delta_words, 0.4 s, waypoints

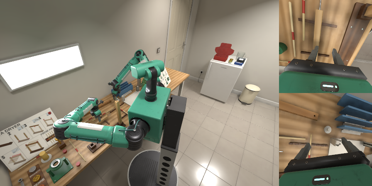R -276 878 1170, -9 94 33, 37 -27 89, 110. L -410 894 827, 0 100 0, 75 0 -66, 49. Base. Camera 1865, -1 59 81, 100 2 0

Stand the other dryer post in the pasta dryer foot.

R right 0 tipaway 0 L left 49 down 47 away 11 tipnear 22 tipleft 19
